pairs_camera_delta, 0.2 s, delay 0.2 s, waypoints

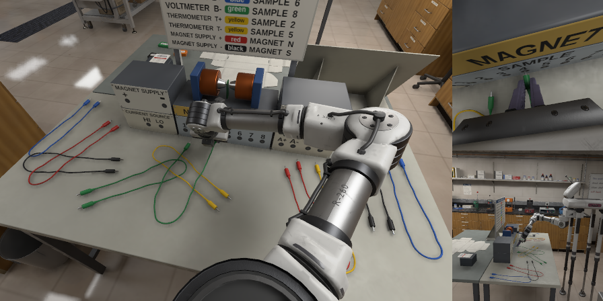R -37 -40 768, 11 19 97, 98 15 -14, 11. Base. Head 12 49. Camera 596, 0 -66 -75

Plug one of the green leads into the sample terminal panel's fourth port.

position x=+4 y=-13 z=+11 rotation rx=-0.2 ry=-0.3 rz=+0.3 grip=-11 | base forward=-1 left=+0 turn_left=+0.0 | head pan=+0.1 tilt=-0.2
